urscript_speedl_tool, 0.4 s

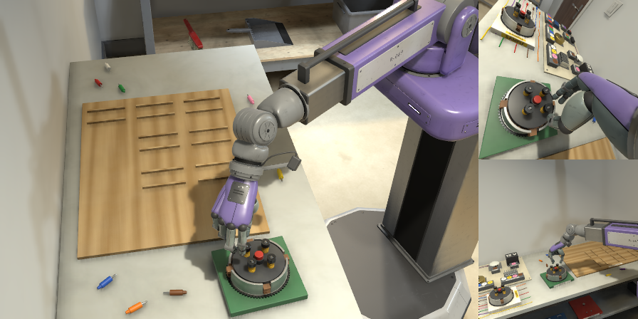R 6 886 748, -1 100 0, -33 0 -94, 31, tips 15 24 122, 24 69 123, 6 69 123, -8 31 78, -18 32 70. Base. Camera 1847, 0 67 74, 100 0 0

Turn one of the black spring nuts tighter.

speedl(in_tool([0.005, -0.008, 0.004, 0.01, 0.02, -0.51]), a=5)
rq_move(175)
set_thumb([0.000, 0.000, 0.000])
set_index([0.000, 0.000, 0.000])
set_middle([0.000, 0.000, 0.000])
set_ring([0.000, 0.000, 0.000])
set_little([0.000, 0.000, 0.000])
set_base([0.000, 0.000, 0.000])
